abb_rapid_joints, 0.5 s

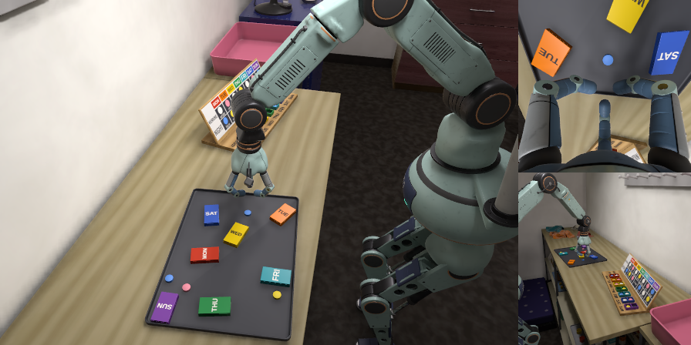R joints -21 37 93 -4 42 40, 491 192 54, 0 0 -100, 96 -29 0, 27, tips 0 -21 132, 18 11 132, -19 11 132. Torso joints 272. Base. Camera 305 907 741, 17 -75 -64, -98 -22 0
MoveAbsJ [-20.6,37.3,92.9,-4.4,42.3,40.4], vmax, fine, tool0;
g_MoveTo 26.9;
Set_thumb [0.0,-21.0,132.5];
Set_index [18.3,11.1,132.5];
Set_middle [-18.9,11.2,132.4];
Set_torso [271.9];
Set_base [0.0,0.0,0.0];

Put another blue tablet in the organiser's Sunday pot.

MoveAbsJ [-23.6,40.5,90.5,-4.7,41.4,43.6], vmax, fine, tool0;
g_MoveTo 27.1;
Set_thumb [0.0,-20.3,132.6];
Set_index [18.4,11.2,132.4];
Set_middle [-19.0,11.1,132.3];
